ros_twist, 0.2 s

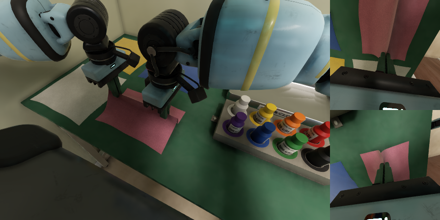R 434 134 68, 0 0 -100, -100 9 0, 2. L 446 309 67, 0 0 -100, -100 9 0, 2. Base. Head 25 52. Camera 216 32 390, 56 26 -79, 42 -91 0

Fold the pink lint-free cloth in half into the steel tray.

right_twist: {linear: {x: 0.001, y: 0.001, z: 0.108}, angular: {x: 0.00, y: 0.00, z: 0.00}}
right_gripper: {position: 0.002}
left_twist: {linear: {x: 0.000, y: 0.000, z: 0.105}, angular: {x: 0.00, y: 0.00, z: 0.00}}
left_gripper: {position: 0.004}
cmd_vel: {linear: {x: 0.000, y: 0.000}, angular: {z: 0.00}}
head: {pan: 0.00, tilt: 0.00}
